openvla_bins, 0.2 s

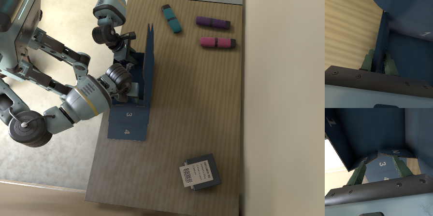R -149 -40 968, -1 32 95, 100 8 -1, 70. L -126 -234 1073, 51 28 81, -7 96 -29, 28. Base. Camera 986, 0 -31 -95

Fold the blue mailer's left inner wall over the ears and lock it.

128 128 128 128 128 128 164 128 128 133 132 127 128 0 128 128 128
